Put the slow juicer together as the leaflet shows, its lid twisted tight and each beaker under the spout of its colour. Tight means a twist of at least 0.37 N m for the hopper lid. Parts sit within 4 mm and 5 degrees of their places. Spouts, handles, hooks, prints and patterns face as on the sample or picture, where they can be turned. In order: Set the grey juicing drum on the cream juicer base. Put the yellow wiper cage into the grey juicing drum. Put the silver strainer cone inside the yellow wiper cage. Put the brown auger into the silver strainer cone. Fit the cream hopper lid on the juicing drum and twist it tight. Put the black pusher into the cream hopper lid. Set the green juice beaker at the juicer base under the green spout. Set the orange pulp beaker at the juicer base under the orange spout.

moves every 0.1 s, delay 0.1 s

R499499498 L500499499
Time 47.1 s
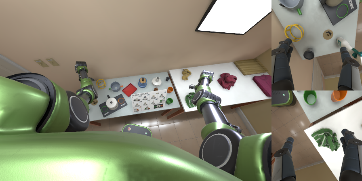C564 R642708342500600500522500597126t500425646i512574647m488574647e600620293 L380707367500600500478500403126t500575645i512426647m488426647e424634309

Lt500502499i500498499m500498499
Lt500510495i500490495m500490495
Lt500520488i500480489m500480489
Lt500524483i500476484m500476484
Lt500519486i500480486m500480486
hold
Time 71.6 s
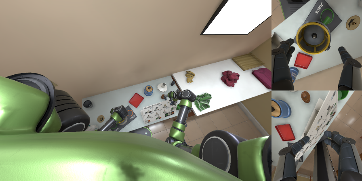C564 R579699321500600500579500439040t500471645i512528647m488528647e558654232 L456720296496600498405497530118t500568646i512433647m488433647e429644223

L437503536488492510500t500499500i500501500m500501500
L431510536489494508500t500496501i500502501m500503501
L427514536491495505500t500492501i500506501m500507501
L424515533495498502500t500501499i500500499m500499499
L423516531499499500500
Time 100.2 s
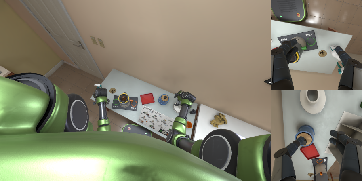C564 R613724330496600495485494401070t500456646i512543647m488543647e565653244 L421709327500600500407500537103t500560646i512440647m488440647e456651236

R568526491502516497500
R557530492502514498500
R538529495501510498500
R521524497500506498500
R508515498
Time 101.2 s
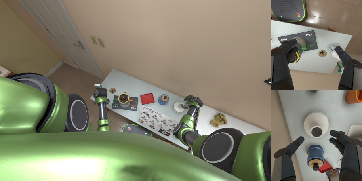C564 R635738327499600497466497406070t500456646i512543647m488543647e576650253 L421709327500600500407500537103t500560646i512440647m488440647e456651236

R499507499t500505500i500495500m500495500
R498515499i500495500
R498523499t500501500i500499500m500499500
R498527500t500507499i500495499m500495499
R499529499t500503500i500498500m500498500
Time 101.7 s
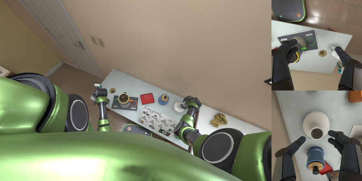C564 R635743327499600497466497406061t500461646i512539647m488539647e577650254 L421709327500600500407500537103t500560646i512440647m488440647e456651236

R499528500t500509498i500493499m500493499
R499525499t500498500i500500501m500500501
R499520499i500501500m500501500
R499512499
R500505499
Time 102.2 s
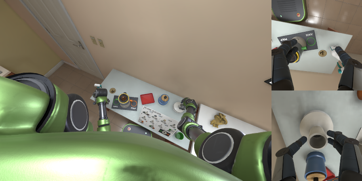C564 R634755327499600497466497406055t500464645i512536647m488536647e582647260 L421709327500600500407500537103t500560646i512440647m488440647e456651236

hold
Rt500504500i500496500m500496500
Rt500512500i500488500m500488500
Rm500488500
Rt500512500i500488500m500488500
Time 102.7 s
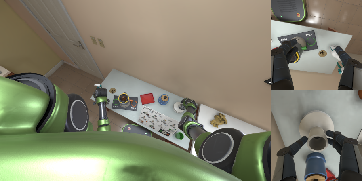C564 R635756327499600497466497406045t500469645i512530647m488531647e583646262 L421709327500600500407500537103t500560646i512440647m488440647e456651236

Rt500502499i500499499m500499499
Rt500508497i500495498m500495498
R499500499t500514495i500491497m500491497
Ri500490497m500490497
Rt500515496i500488497m500487497
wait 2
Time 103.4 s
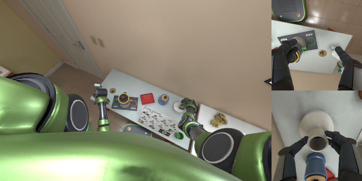C564 R635756327499600497466497406040t500472645i512529646m488529646e583646262 L421709327500600500407500537103t500560646i512440647m488440647e456651236

hold
hold
R498498500
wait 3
R500491500
R500482500
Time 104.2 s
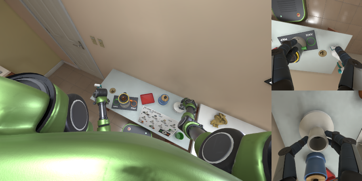C564 R634755327499600497466497406040t500472645i512529646m488529646e583647261 L421709327500600500407500537103t500560646i512440647m488440647e456651236

R498465500501497501500
R494450499501494501500
R484437499501486501500
R473433498500479500500
R459434499500471500500
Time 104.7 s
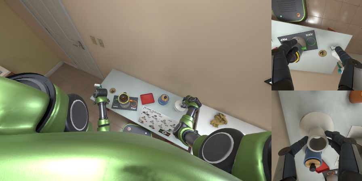C564 R631738327498600498475497403040t500472645i512529646m488529646e575650253 L421709327500600500407500537103t500560646i512440647m488440647e456651236

R449440500500466500500
R440449502500463500500
R433459505501461500500
R428467508501461501500
R425474509501461501500
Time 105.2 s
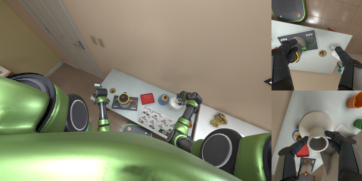C564 R608715328501600498526498404040t500472645i512529646m488529646e564653242 L421709327500600500407500537103t500560646i512440647m488440647e456651236

R424479510501461501500
R423482511501461501500
R422484511501462501500
R422485512501462502500
R422486512501462502500
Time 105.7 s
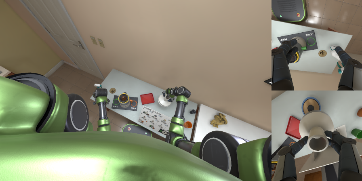C564 R575706333502600499575498433040t500472645i512529646m488529646e561654239 L421709327500600500407500537103t500560646i512440647m488440647e456651236

R421487512501462502500
R421488511501462501500
R421488510501462501500
R420488509501462501500
R420489509501462502500
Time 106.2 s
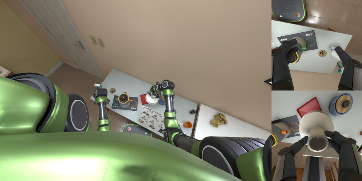C564 R542701337501600501599499484040t500472645i512529646m488529646e559653247 L421709327500600500407500537103t500560646i512440647m488440647e456651236

R420489508501462502500
R420490507501462502500
R419492506501462503500
R420494505501462503500
R420497504501461502500
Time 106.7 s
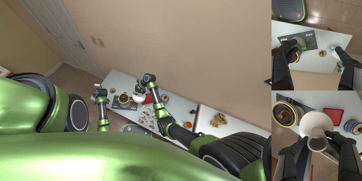C564 R508698341499600502592500540040t500472645i512529646m488529646e551649262 L421709327500600500407500537103t500560646i512440647m488440647e456651236

R421500502500461501500
R425505501500463499500
R433509500501467497500
R449510499501474497500
R467508498501482497500
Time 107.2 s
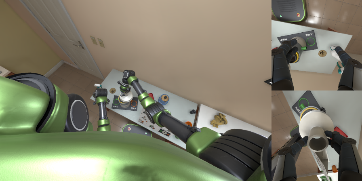C564 R474700342500600502554498584040t500472645i512529646m488529646e529634282 L421709327500600500407500537103t500560646i512440647m488440647e457651235

R484504497501491498500
hold
hold
hold
hold
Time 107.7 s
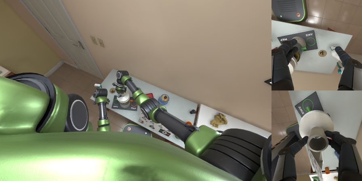C564 R469702341502600503547497588040t500472645i512529646m488529646e525631285 L422709327500600500407500537103t500560646i512440647m488440647e457651235

hold
hold
R501499499
hold
hold
R500501498501499500500
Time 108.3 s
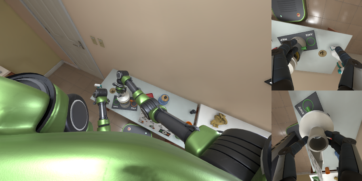C564 R469702342502600503548497588040t500472645i512529646m488529646e525631285 L421709327500600500407500537103t500560646i512440647m488440647e457651235

R499503498
R499508498
R500512499
R501520499
R501525499
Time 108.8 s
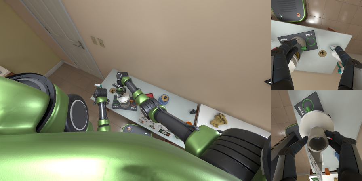C564 R469706341502600503547496588040t500472645i512529646m488529646e524630286 L421709327500600500407500537103t500560646i512440647m488440647e457651236

R501525499
R501520499
R501514499
R501510499
R501505499
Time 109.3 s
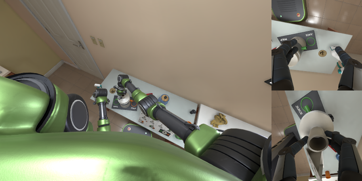C564 R469715341502600503547496588040t500472645i512529646m488529646e522627288 L421709327500600500407500537103t500560646i512440647m488440647e457651235

hold
hold
hold
R501501498500503500500t500523492i500481494m500481494
R501501498500507500500t500532487i500473491m500473491
R501501498500514500500t500533486m500472490
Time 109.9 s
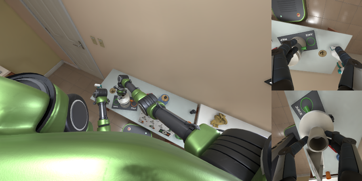C564 R469716342502600503548496588039t500472644i512528646m488528646e521626289 L422709327500600500407500537103t500560646i512440647m488440647e457651236

R501502499500521500500i500473491
R501502499500527500500
R501502499500531501500
R501502499500533501500
R501502499500533500500
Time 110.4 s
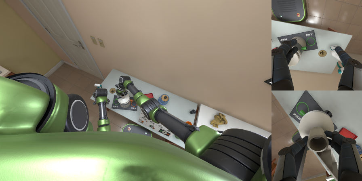C564 R469716342503600503575496566039t500472644i512528646m488528646e525631285 L421709327500600500407500537103t500560646i512440647m488440647e457651236

R501502498500533500500
R501502498500533500500
R501502498501534501500
R501502498500534500500
R501501498500534500500
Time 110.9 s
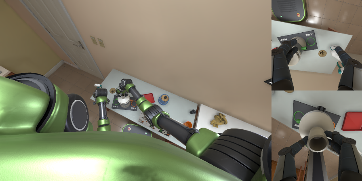C564 R469716342504600501597496522039t500473644i512528646m488528646e530638277 L421709327500600500407500537103t500560646i512440647m488440647e457651236

R501501499500533500500
R501501499501533501500
R501501498501533501500
R502501498500533500500
R501501498500533500500
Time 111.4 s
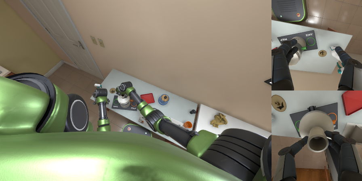C564 R469717342504600499595496469039t500472644i512528646m488528646e534643269 L421709327500600500407500537103t500560646i512440647m488440647e457651236

R501501499500532500500
R501501498501529500500
R501501498501522500500
R502501498500516500500
R502501498500510501500
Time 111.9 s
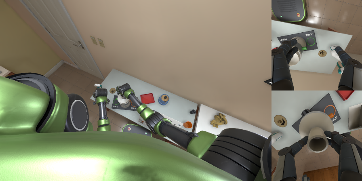C564 R469717343503600498579496438038t500472644i512527646m488528646e534644266 L422709327500600500407500537103t500560646i512440647m488440647e457651236

hold
R501501497
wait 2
Rt500517495i500487497m500485497
Rt500499500i500499500m500499500
Rt500499500i500501500m500501500
Rt500498500i500503500m500503500
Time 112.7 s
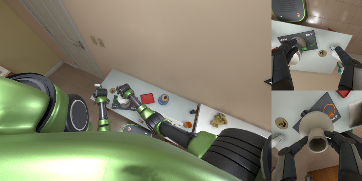C564 R469717343503600498576497435040t500471645i512527646m488529646e534645266 L421709327500600500407500537103t500560646i512440647m488440647e457651236

Rt500498500i500504500m500504500
R501501498t500494500i500508500m500506500
Rt500493500
hold
Rt500498501
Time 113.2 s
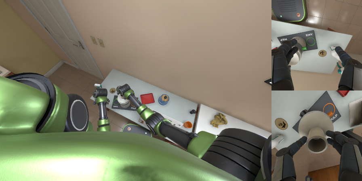C564 R469717342503600498574497433053t500465645i512534646m488535646e534645265 L421709327500600500407500537103t500560646i512440647m488440647e457651236

hold
R500495499i500501501
R501488499m500501500
R501476499500499500500
R501463499
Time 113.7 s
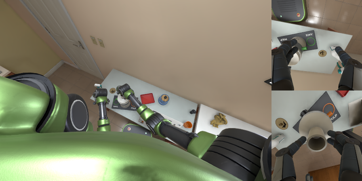C564 R469715342503600498574497433057t500462646i512537647m488536646e534645265 L421709327500600500407500537103t500560646i512440647m488440647e457651236

R504451499t500503499i500498499m500498500
R512444498499499500500t500513497i500490498m500490499
R527446496498500500500t500504500i500497500m500497500
R546456494498501500500t500514497i500489498m500489498
R563469492497502500500t500496502i500501501m500502501
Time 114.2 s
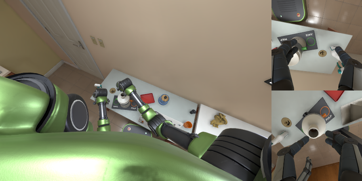C564 R477693342502600497575496434043t500471644i512531646m488530646e539647262 L422709327500600500407500537103t500560646i512440647m488440647e457651236

R573482491497503500500t500496501
R577492490497504500500
R577499489497504500500
R577502489497504499500
R577504489497504499500
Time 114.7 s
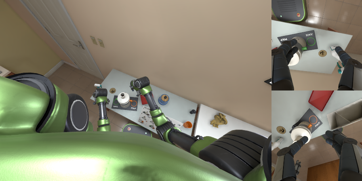C564 R505688338501600493572495431048t500467645i512532647m488532647e550651254 L421709327500600500407500537103t500560646i512440647m488440647e456651236

R577506489497504499500
R577507488498504499500
R577508488498505499500
R577508488498505499500
R576509488499505499500
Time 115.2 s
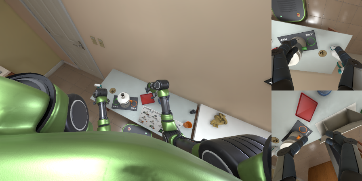C564 R542691333501599489566492426048t500467645i512532647m488532647e558654242 L421709327500600500407500537103t500560646i512440647m488440647e456651236

R576509488499505499500
R576509488499505498500
R576509488499505498500
R576509488500506499500
R576509487500506499500
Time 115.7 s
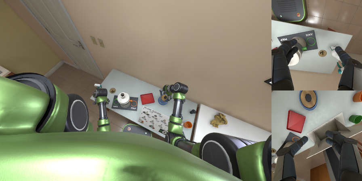C564 R572695329501599488561490421048t500467645i512532647m488532647e560654240 L421709327500600500407500537103t500560646i512440647m488440647e456651236

R576509487500506499500
R576509487500505498500
R576509487501505498500
R576509487501505499500
R576508486501505499500
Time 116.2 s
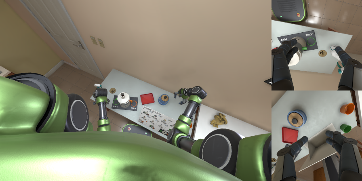C564 R605699324500599489554491416048t500467645i512532647m488532647e565653244 L421709327500600500407500537103t500560646i512440647m488440647e456651236

R576508486501505499500
R576508486502505499500
R576508486502505499500
R576508485502505498500
R575507485502505498500
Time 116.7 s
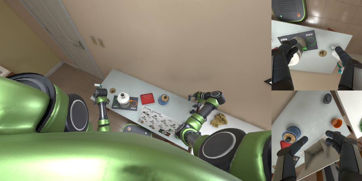C564 R638703318499600491548493412048t500467645i512532647m488532647e578650251 L421709327500600500407500537103t500560646i512440647m488440647e456651236

R572507486503505498500
R568506486503505498500
R556504488502504498500
R541502491502503498500
R524501494
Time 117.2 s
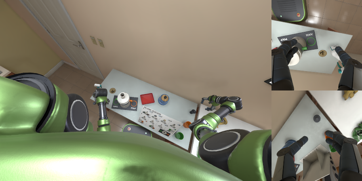C564 R667707313500600495541495409048t500467645i512532647m488532647e597642257 L421709327500600500407500537103t500560646i512440647m488440647e456651236

hold
hold
R499498500500500499500
hold
hold
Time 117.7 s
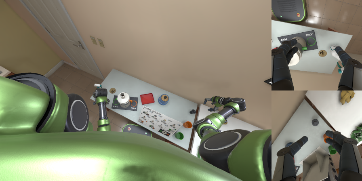C564 R672707312502600496540496409048t500467645i512532647m488532647e602640257 L421709327500600500407500537103t500560646i512440647m488440647e456651236

hold
hold
R498499499
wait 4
R498502500e500503500 L499503499e500503500
R498508500e500509500 L499509499e500509500
R498516499e500517500 L499517499e500517500
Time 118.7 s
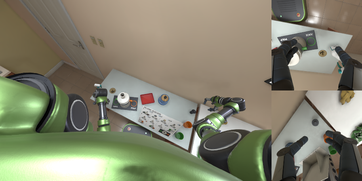C564 R671707312502600496540495409048t500467645i512532647m488532647e602640258 L421709327500600500407500537103t500560646i512440647m488440647e456651236

R499524499e500522500 L499525499e500523500
R499530499e501525501 L499531500e500526501
R500530499e501525501 L499531500e500526501
R499527500e501525501 L499528500e500526500
R499523499e500525500 L499524499e500525500
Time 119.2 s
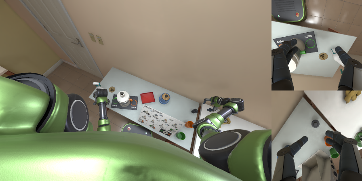C564 R671709312502600496540495409048t500467645i512532647m488532647e602639258 L421711327500600500407500537103t500560646i512440647m488440647e456650236

R499523499e500525500 L499524499e500525500
R499523499e500525500 L499525499e500525500
R499524499e500525500 L499526499e500526500
R499524500e500526500 L499525500e500526500
R499525500e500526500 L499525500e500526500
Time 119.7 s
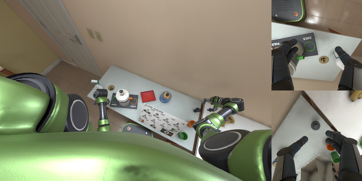C564 R671709312502600496540495409048t500467645i512532647m488532647e602639258 L421711327500600500407500537103t500560646i512440647m488440647e456650236

R499525500e500526500 L499525500e500526500
R499525499e500526500 L499525499e500526500
R499524499e500526500 L499526499e500526500
R499522499e500526500 L499523499e500526500
R499516499e499525500 L499518499e500525500
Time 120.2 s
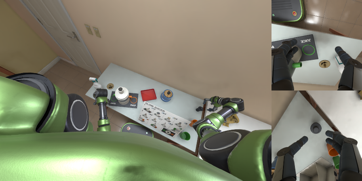C564 R671709312502600496540495409048t500467645i512532647m488532647e602640258 L421710327500600500407500537103t500560646i512440647m488440647e456651236

R499509499e499517500 L499510499e500516500
hold
hold
hold
R499508500t500505500i500495500m500495500
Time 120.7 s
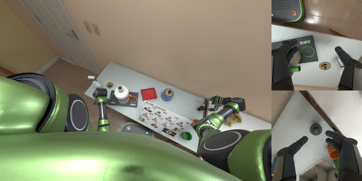C564 R671707312502600496540495409048t500467645i512532647m488532647e602640257 L421709327500600500407500537103t500560646i512440647m488440647e456651236

R498516500
R498525500i500495500m500495500
R498528500i500498500 L499500500
R499526500t500506499i500495499m500495499
R499522499t500502500i500498500m500498500
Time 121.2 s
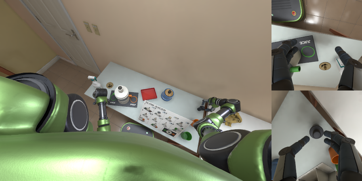C564 R671716312502600496540495409038t500472645i512527647m488527647e603639258 L421709327500600500407500537103t500560646i512440647m488440647e456651236

R499514499t500506499i500495499m500494499
Rt500498500i500501500m500501500
hold
Rt500502501i500497501m500497501
hold
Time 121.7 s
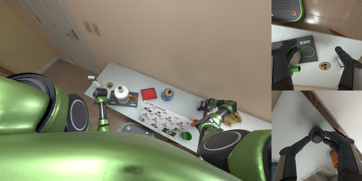C564 R671720312502600496540495409034t500474645i512525646m488525646e604638259 L421709327500600500407500537103t500560646i512440647m488440647e456651236

Rm500495500
Rt500505500i500495500m500494500
Rt500505500i500494500m500494500
Rt500505500i500494500m500494500
Rt500499500i500494500m500494500
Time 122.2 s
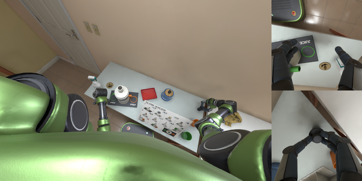C564 R671720312502600496540495409020t500481646i512518647m488518647e604638259 L421709327500600500407500537103t500560646i512440647m488440647e456651236

Rt500503499i500497499m500497499
Rt500509496i500495497m500494497
Rt500515494i500492496m500492496
Ri500491496m500491496
hold
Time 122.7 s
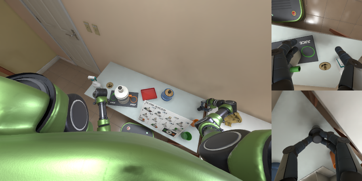C564 R671721312502600496540495409017t500482644i512516646m488516647e604638259 L421709327500600500407500537103t500560646i512440647m488440647e456651236

Rt500512496
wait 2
R499492500
R499483500
R496468500500499500500
R490456502500498501500
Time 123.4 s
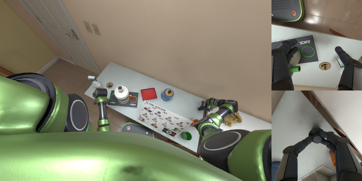C564 R671717312502600496540495409017t500482645i512516646m488516647e604639259 L421709327500600500407500537103t500560646i512440647m488440647e456651236

R474451505500497501500
R458451508500496500500
R443458510499495500500
R435464512499494500500
R431470512500494500500
